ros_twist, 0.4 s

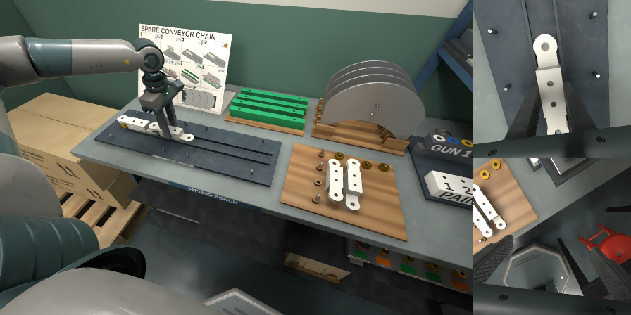R 419 -281 312, 7 -10 -99, -54 -84 4, 128. L 524 490 41, 0 0 -100, -99 -12 0, 36. Base. Head 26 48. Camera 125 35 511, 61 29 -74, 43 -90 0

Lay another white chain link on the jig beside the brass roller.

right_twist: {linear: {x: 0.000, y: 0.000, z: 0.000}, angular: {x: 0.00, y: 0.00, z: 0.00}}
right_gripper: {position: 0.128}
left_twist: {linear: {x: 0.000, y: 0.000, z: 0.006}, angular: {x: 0.00, y: 0.00, z: 0.00}}
left_gripper: {position: 0.050}
cmd_vel: {linear: {x: 0.000, y: 0.000}, angular: {z: 0.000}}
head: {pan: 0.00, tilt: 0.00}
